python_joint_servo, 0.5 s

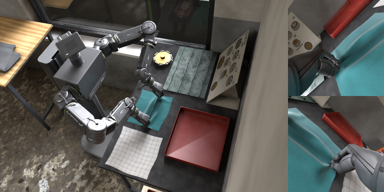R joints 101 26 -123 124 43 -71 112, 450 -48 16, 0 0 -100, 100 4 0, 0, tips 13 35 103, 18 43 106, 6 41 104, -11 38 102, -23 40 92. L joints 94 52 -118 133 35 -72 98, 442 161 16, 0 0 -100, -100 -4 0, 0, tips 14 -40 101, 19 -48 106, 5 -47 105, -10 -41 103, -23 -43 92. Torso joints 636. Base. Camera 949 -679 1422, -35 47 -81, 90 42 -14
right.servo_j([1.765, 0.446, -2.142, 2.166, 0.745, -1.235, 1.956])
right.gripper.move(0.000)
right.move_thumb(0.013, 0.035, 0.103)
right.move_index(0.018, 0.043, 0.106)
right.move_middle(0.006, 0.041, 0.104)
right.move_ring(-0.011, 0.038, 0.102)
right.move_little(-0.023, 0.040, 0.092)
left.servo_j([1.641, 0.903, -2.052, 2.316, 0.616, -1.255, 1.715])
left.gripper.move(0.000)
left.move_thumb(0.014, -0.040, 0.101)
left.move_index(0.019, -0.048, 0.106)
left.move_middle(0.005, -0.047, 0.105)
left.move_ring(-0.010, -0.041, 0.103)
left.move_little(-0.023, -0.043, 0.092)
torso.move(0.636)
base.move(0.000, 0.000, 0.000)

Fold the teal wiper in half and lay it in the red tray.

right.servo_j([1.926, 0.484, -2.057, 2.222, 0.949, -1.251, 1.871])
right.move_thumb(0.019, 0.069, 0.079)
right.move_index(0.015, 0.018, 0.091)
right.move_middle(0.004, 0.031, 0.098)
left.servo_j([1.820, 0.936, -1.985, 2.379, 0.844, -1.305, 1.635])
left.move_thumb(0.019, -0.069, 0.081)
left.move_index(0.015, -0.023, 0.093)
left.move_middle(0.004, -0.036, 0.099)
left.move_ring(-0.010, -0.041, 0.102)
